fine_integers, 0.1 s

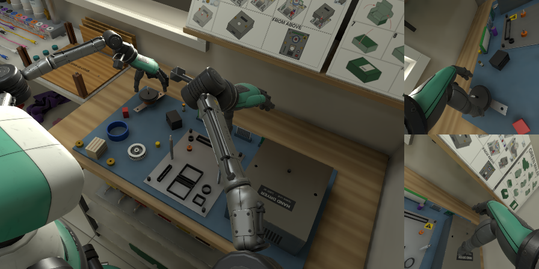R 594 -29 294, 22 -10 -97, 97 14 21, 96, tips 15 -12 123, 21 106 124, 4 106 125, -13 107 122, -28 104 102. L 589 420 91, 0 0 -100, -86 51 0, 88, tips 15 5 125, 24 -98 125, 6 -98 126, -10 -40 66, -21 -39 60. Base. Camera 179 -357 811, 44 50 -75, 78 -62 4
59389,-2863,29450,19208,21767,1043,9600,1500,-1208,12305,2111,10568,12423,396,10635,12531,-1254,10673,12161,-2815,10439,10221,58866,41977,9110,15547,-27257,45,8793,1497,479,12451,2359,-9811,12529,613,-9817,12564,-956,-4011,6575,-2145,-3908,5954,0,0,0

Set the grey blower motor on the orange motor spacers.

59397,-2902,29432,19209,21767,1040,9600,1492,-1200,12307,2113,10562,12425,393,10631,12533,-1256,10666,12164,-2816,10434,10224,58848,42991,7963,15649,-27182,40,8769,1505,469,12455,2355,-9830,12525,608,-9837,12564,-959,-4003,6576,-2128,-3910,5958,2,0,2
